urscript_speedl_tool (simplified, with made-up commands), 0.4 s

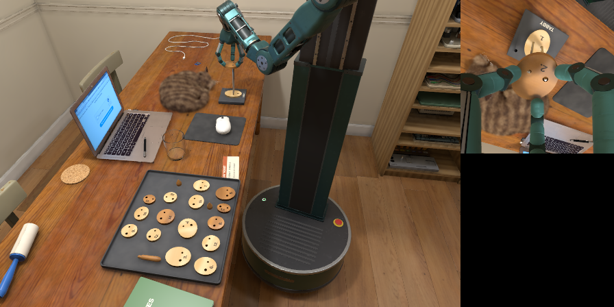R -9 638 1318, 0 100 0, -16 0 -99, 49, tips 0 -31 152, 29 17 153, -30 17 152. Base. Camera 827, -1 67 75, 100 2 0

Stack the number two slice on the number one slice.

speedl(in_tool([-0.002, 0.000, 0.127, 0.00, 0.00, 0.00]), a=5)
rq_move(195)
set_thumb([0.000, 0.000, 0.000])
set_index([0.000, 0.000, 0.000])
set_middle([0.000, 0.000, 0.000])
set_base([0.000, 0.000, 0.000])
